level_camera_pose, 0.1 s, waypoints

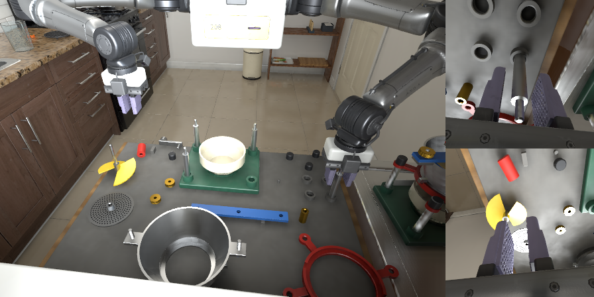R -248 351 644, 0 100 0, 99 0 -12, 19. L 286 462 484, 0 100 0, 99 0 -12, 34. Base. Camera 549, 0 61 79, 100 0 0
R438588411500600500599500488019 L572615371500600500599500488034 B500500500

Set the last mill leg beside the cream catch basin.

R438588411500600500599500487019 L572615371500600500599500488000
